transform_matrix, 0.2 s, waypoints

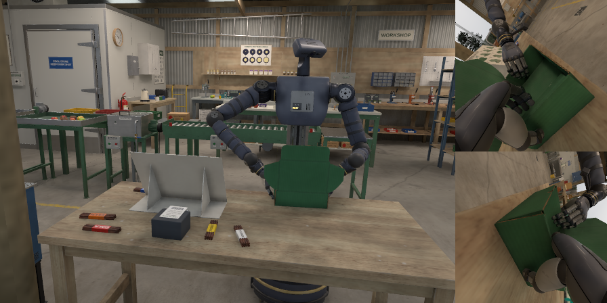R 443 -122 26, 53 16 -84, -19 98 7, 5, tips 16 39 123, 21 59 125, 5 59 124, -12 57 122, -27 59 109. L 432 106 57, 21 -21 -96, 7 98 -20, 43, tips 15 -18 124, 21 -78 125, 4 -76 125, -12 -76 121, -27 -78 109. Base. Camera 2011 -122 611, -96 -15 -23, -16 99 2
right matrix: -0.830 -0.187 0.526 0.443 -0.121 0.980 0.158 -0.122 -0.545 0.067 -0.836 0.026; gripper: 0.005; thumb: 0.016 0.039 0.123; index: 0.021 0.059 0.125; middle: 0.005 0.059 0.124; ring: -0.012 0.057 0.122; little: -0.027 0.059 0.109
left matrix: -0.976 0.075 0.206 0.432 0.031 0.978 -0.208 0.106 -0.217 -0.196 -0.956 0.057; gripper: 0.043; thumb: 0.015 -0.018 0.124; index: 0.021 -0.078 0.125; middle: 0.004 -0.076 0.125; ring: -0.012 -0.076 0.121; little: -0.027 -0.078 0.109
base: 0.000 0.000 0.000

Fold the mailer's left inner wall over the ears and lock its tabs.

right matrix: -0.826 -0.189 0.531 0.443 -0.122 0.980 0.160 -0.121 -0.550 0.067 -0.832 0.024; gripper: 0.000; thumb: 0.018 0.054 0.118; index: 0.020 0.050 0.121; middle: 0.005 0.057 0.123; ring: -0.012 0.054 0.121
left matrix: -0.949 0.080 0.305 0.430 0.054 0.994 -0.092 0.109 -0.310 -0.070 -0.948 0.043; gripper: 0.033; thumb: 0.015 -0.026 0.123; index: 0.021 -0.073 0.125; ring: -0.012 -0.072 0.121; little: -0.027 -0.073 0.109
base: 0.000 0.000 0.001
